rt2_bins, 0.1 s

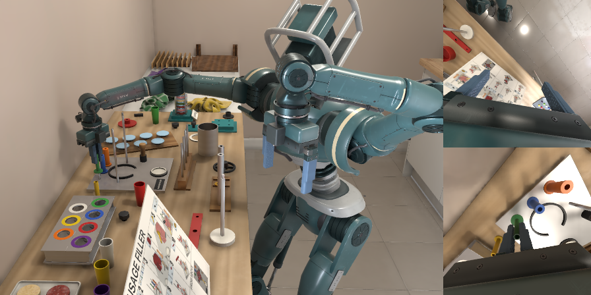R 557 -493 97, -1 0 -100, -89 -46 1, 11. L 400 338 389, 0 0 -100, 0 100 0, 110. Base. Camera 928 938 826, -48 -76 -43, -85 53 1

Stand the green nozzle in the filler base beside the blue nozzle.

0 127 128 126 128 128 128 255 128 128 128 128 128 128 0 128 128 128
